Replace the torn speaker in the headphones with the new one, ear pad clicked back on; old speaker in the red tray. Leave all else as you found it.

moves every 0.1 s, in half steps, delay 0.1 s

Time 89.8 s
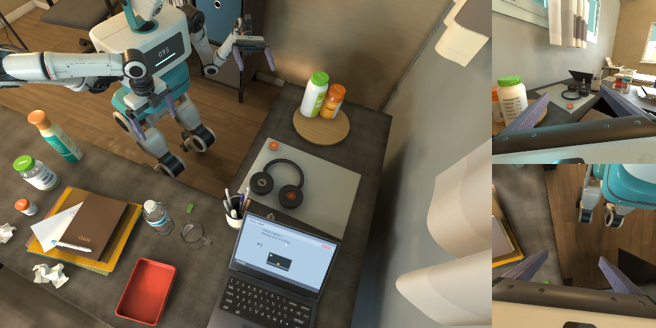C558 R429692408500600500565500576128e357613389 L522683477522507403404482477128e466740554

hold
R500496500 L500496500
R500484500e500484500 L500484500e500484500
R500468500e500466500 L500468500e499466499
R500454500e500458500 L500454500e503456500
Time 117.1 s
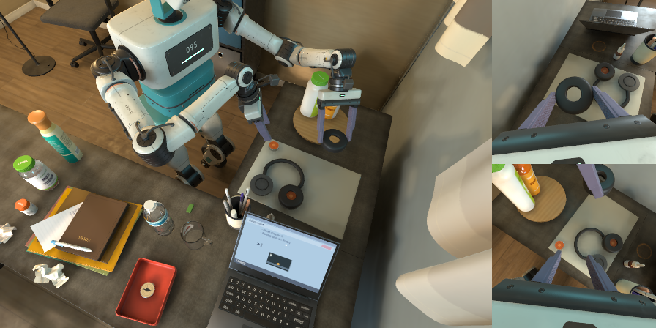C558 R530693405538592500502500400064e451643354 L585688390505582443400500492091e551671486

R546594559501494499500
R537602545501494499500
R527608533500494497500
R516596521500494497500
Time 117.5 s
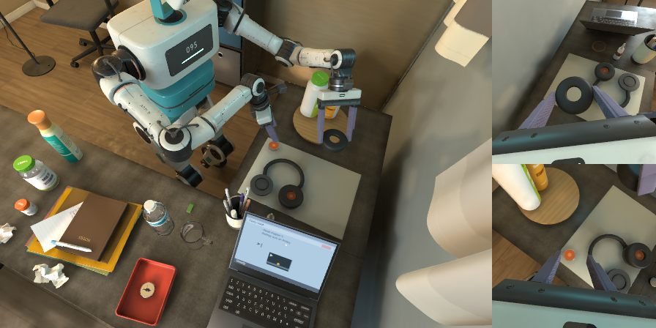C558 R538712416539592502505500400064e458652361 L585688390505582443400500492091e551671486

R509570511500494500500
R506542503
hold
hold
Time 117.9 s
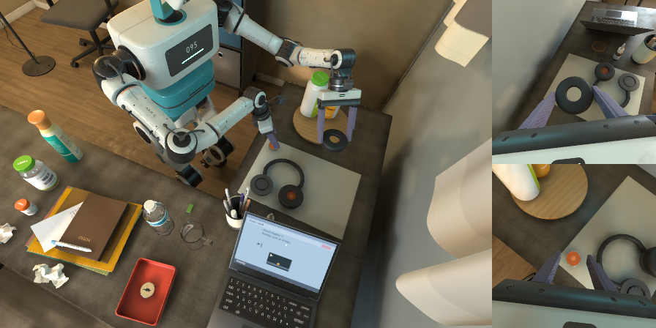C558 R540725418539592503508500400064e460660364 L585688390505582443400500492091e551671486

hold
R500500500
R500504500
R501524501
R501542501
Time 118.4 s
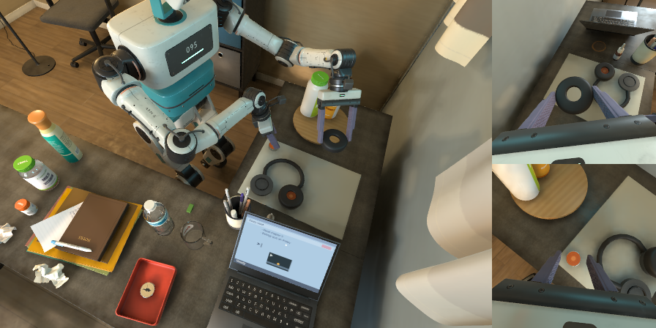C558 R540726418539592503508500400064e459660364 L585688390505582443400500492091e551671486

R501544501
R503534500
R500518500
R500504500
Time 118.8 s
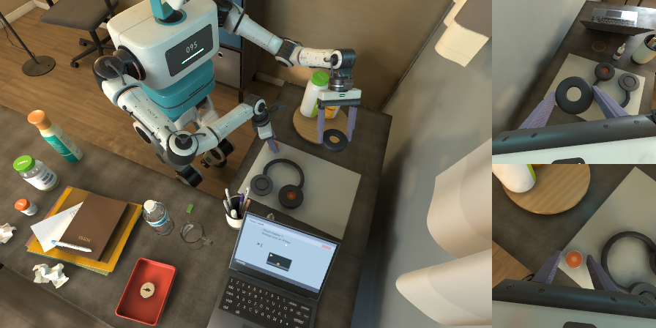C558 R541734418539592503508500400064e459665366 L585688390505582443400500492091e551671486

hold
hold
R500500500500500500476
hold
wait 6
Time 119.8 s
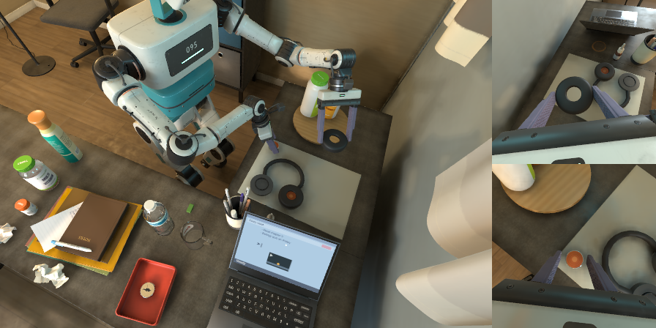C558 R541735418539592503508500400058e459665366 L585688390505582443400500492091e551671486

hold
hold
R499488499500504500500
R500464497500508500500e504478496
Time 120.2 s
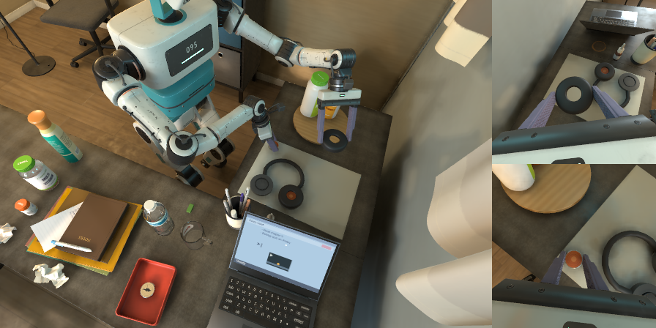C558 R540735418539592503508500400043e459665366 L585688390505582443400500492091e551671486

R497444486500522500500e504470493
R490432466500542500500e504468493
R482440440500556500500e494472483
R472464412500560500500e479480473
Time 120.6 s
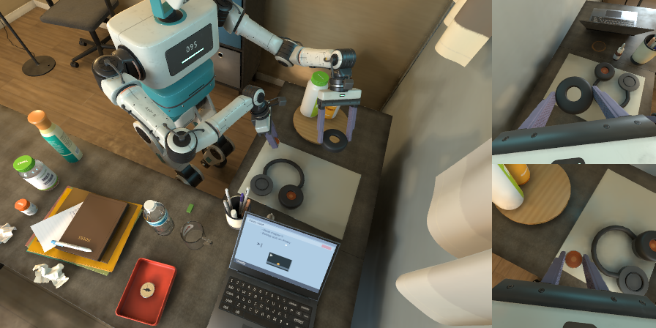C558 R539722413539592494484500401043e460659364 L585688390505582443400500492091e551671486

R466484395500560500500
R464490388500560500500
R463494387499560501500
R461494388499558501500
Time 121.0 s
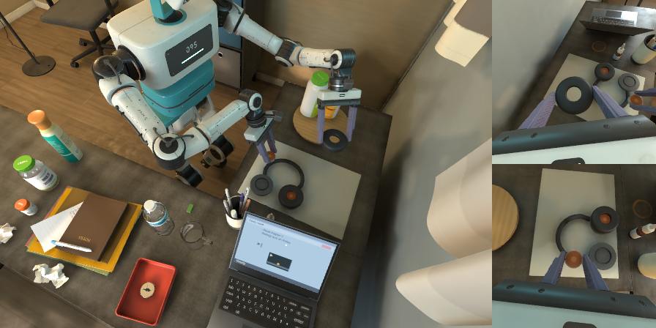C558 R531718390532592478442501419043e453657357 L585688390505582443400500492091e551671486

R466502401499554501500
R473514423500546500500
R483522454500532500500
R492526482499516501500
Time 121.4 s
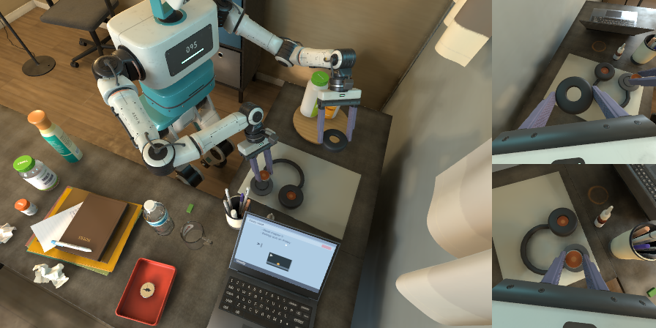C558 R524720369520592467414500448043e446658353 L585688390505582443400500492091e551671486

R500522497
R501510501
R499502501501500499500
hold
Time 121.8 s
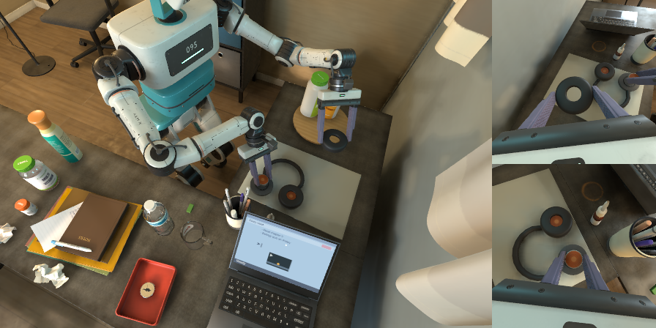C558 R524723369519592466413500450043e447659354 L585688390505582443400500492091e551671486

R500500500500500500500
R501508501
R501520501
R500524500
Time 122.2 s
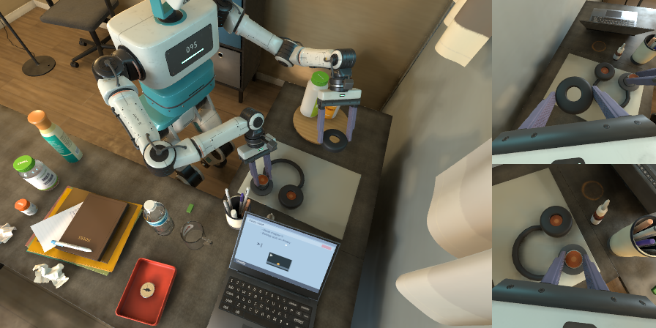C558 R524725369519592466413500450043e447661354 L585688390505582443400500492091e551671486

R501520499
R501514499
R500512500
R499510501
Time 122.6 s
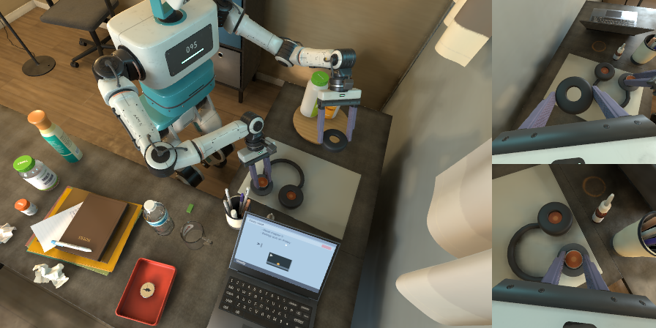C558 R524728369520592466413500450043e446662354 L585688390505582443400500492091e551671486

hold
hold
R500500500500500500521
hold
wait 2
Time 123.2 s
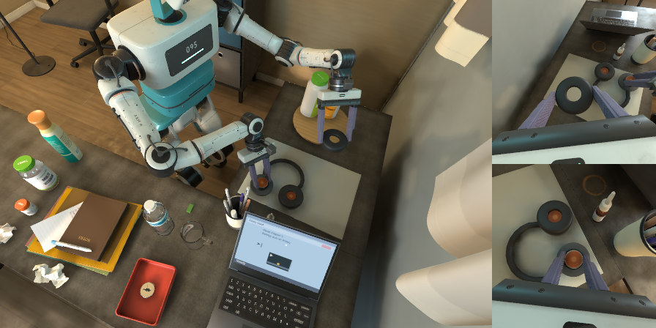C558 R524729369519592466413500450043e446663354 L585688390505582443400500492091e551671486

hold
hold
R501496499
R501476499
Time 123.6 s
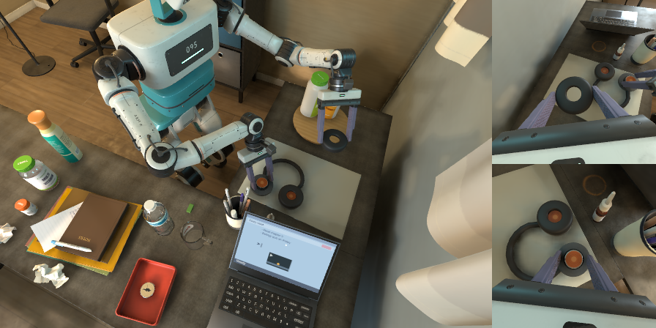C558 R524729369519592466413500450064e446662354 L585688390505582443400500492091e551671486

R503450497 L496502499
R510432480 L479510494
R522426461 L456520486
R532428445 L434530477
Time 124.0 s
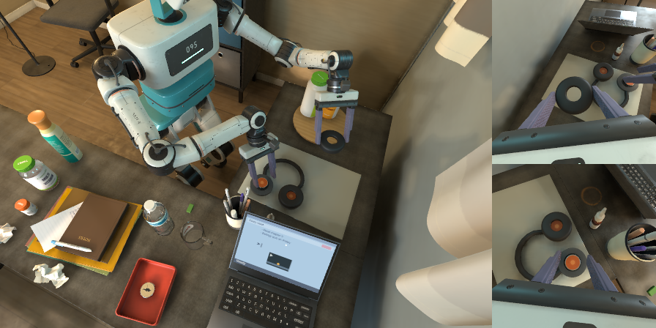C558 R527716364520592466413500450064e447656353 L580691388505582443400501492091e550674486

R536432438 L420538472
R537436433 L415540471
R538436435 L415540471
R537436436 L415542471e468538481
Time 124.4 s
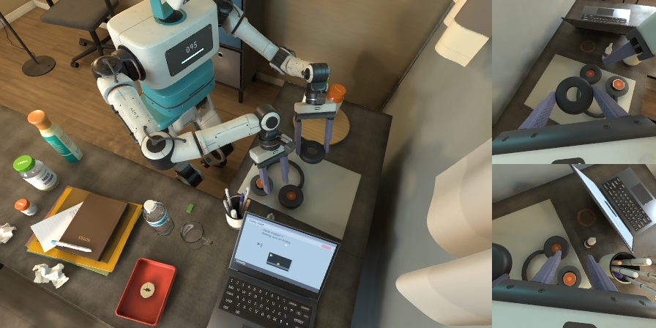C558 R534703352519592466413500450064e449649353 L564698382505582443400501492091e546680485

R534440439 L414540472
R528452449 L414540472
R520466467 L414540470
R509484484 L414540470
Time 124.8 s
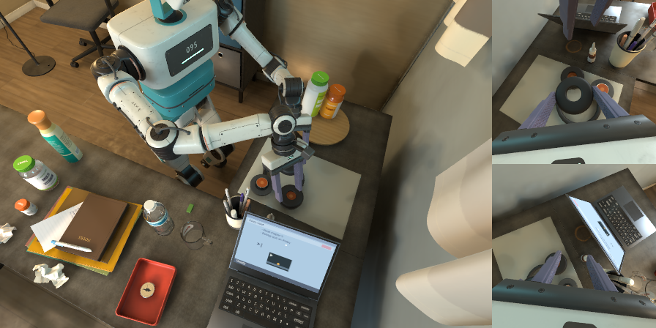C558 R541691340519592467413500450064e454642356 L545707376505582443400500492091e540687481

R503496494 L417540472
L424544476
R500500500 L437544480
L463540487e472520496
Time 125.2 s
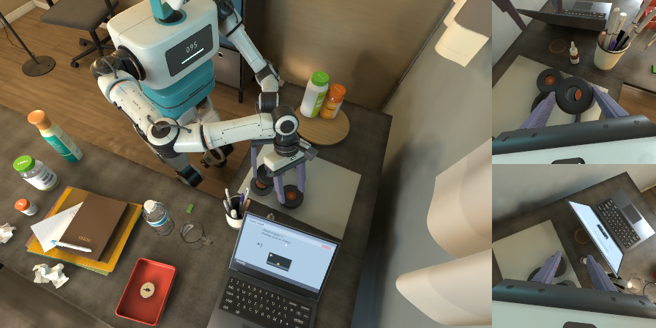C558 R542689338519592466413500450064e455640357 L527717370505582443400500492091e532693477

L487534496e483516504
L500518500
hold
hold
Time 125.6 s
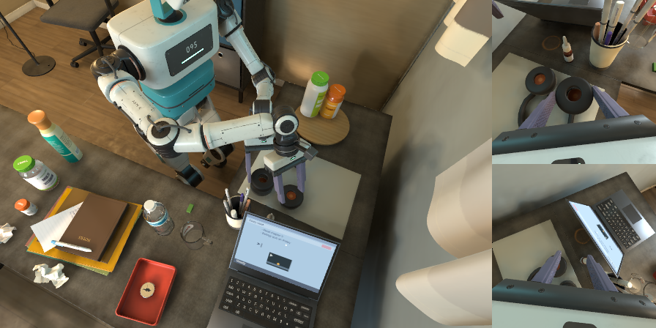C558 R542690339519592466413500450064e455640357 L524722369505582443400500492091e528696477

hold
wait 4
L499518501
L496534502
L496532502
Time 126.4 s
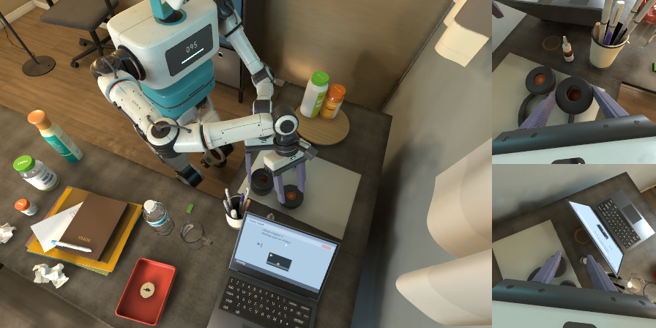C558 R542689339520592466413500450064e455640357 L524724369505582443400500492091e528697477

L499522501
L500520503
L499524504
L498530509
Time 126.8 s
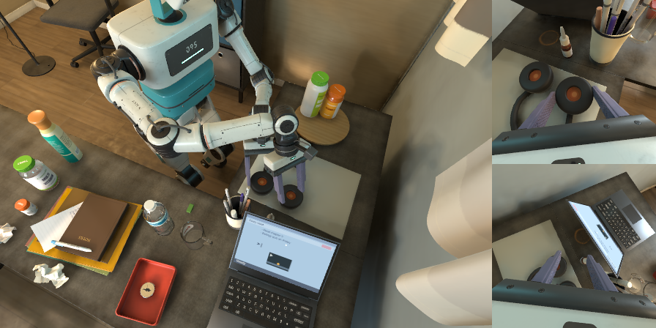C558 R542689339520592466413500450064e455640357 L524729369505582442400500492091e527698479

L498538511
L499544513
L498548514
L499546513
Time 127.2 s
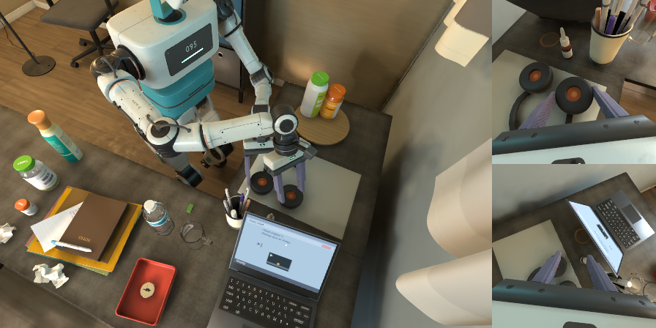C558 R541689339520592466413500450064e455640357 L523729369505580440400500492091e527699481

L498540511
L499526507
L500512503
L499508501
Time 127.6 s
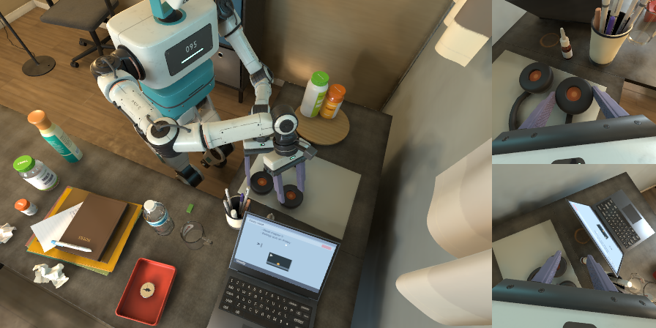C558 R542690339520592466413500450064e455640357 L523729369505580440400500492091e527699480

hold
hold
L500500500500500500500
hold
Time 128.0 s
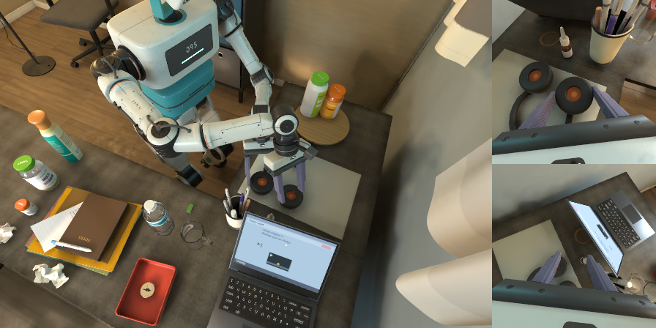C558 R542689339520592466413500450064e455640357 L523729369505581441400500492091e527699480

hold
hold
L500500500500500500519
hold
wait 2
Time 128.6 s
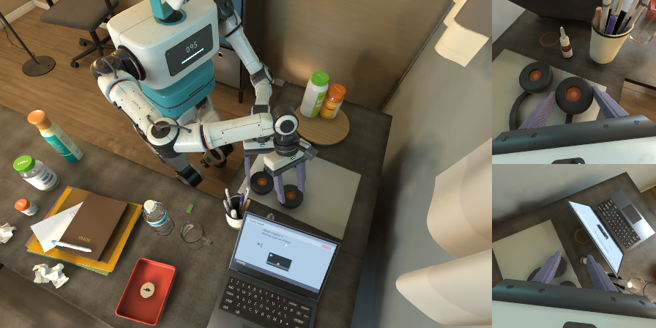C558 R542689339519592466413500450064e455640357 L523729369505580441400500492091e527699480

hold
hold
L500492500503500500500
L499470501506500500500
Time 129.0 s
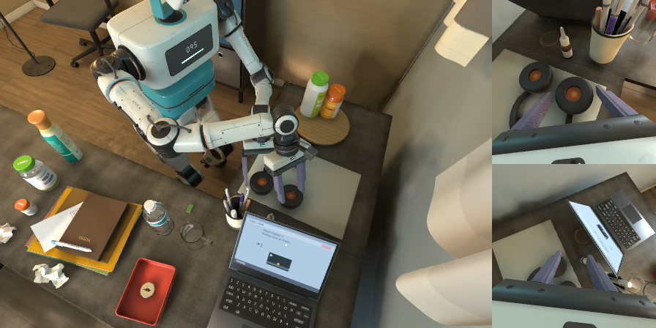C558 R542689339519592466413500450064e455640357 L523729369505581441400500492110e527698479

L505446507
L518426516501500501500
L537424531
L554436544
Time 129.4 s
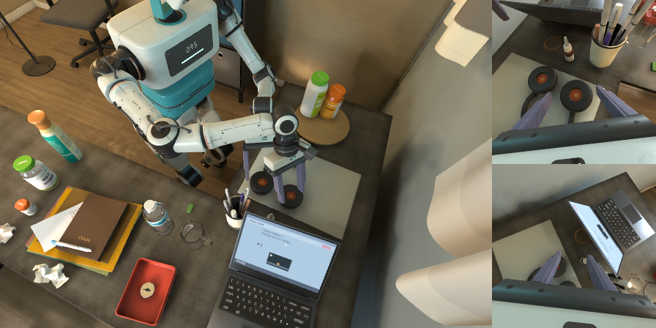C558 R542689339519592466413500450064e455640357 L526716372505582443400500492110e533693478

L560452550
L550468540e522492529
L532482527
L513494512
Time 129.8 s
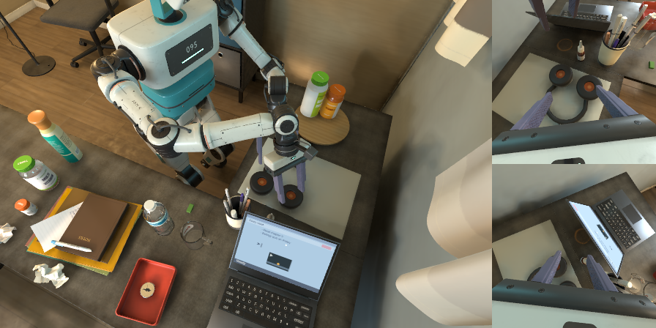C558 R542689339520592466413500450064e455640357 L537706381505582443400500492110e538691483

hold
hold
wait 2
L501502499
hold
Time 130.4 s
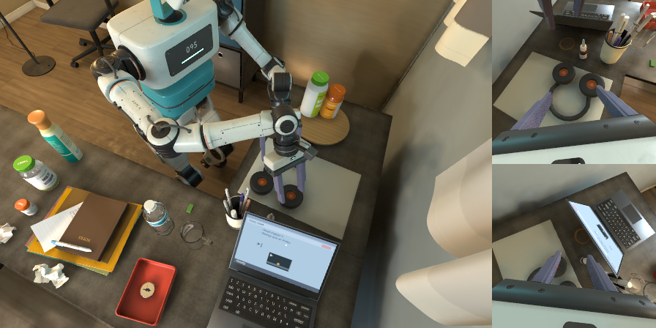C558 R542689339519592466413500450064e455640357 L539706382505582443400500492110e539690484

hold
hold
hold
hold
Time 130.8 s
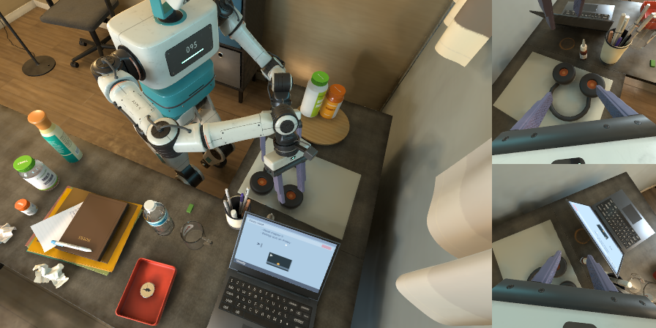C558 R542689339519592466413500450064e455640357 L539706382505582443400500492110e539690484

hold
hold
hold
hold
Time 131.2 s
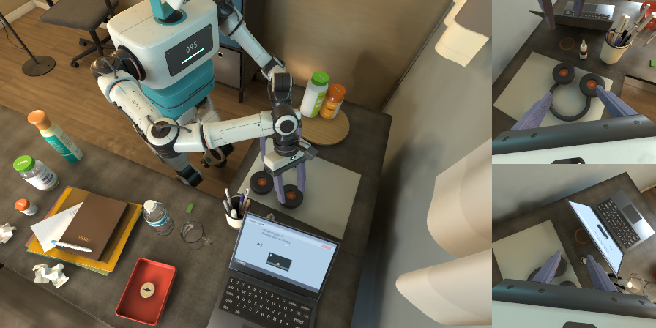C558 R542689339519592466413500450064e455640357 L539706382505582443400500492110e539690484

done
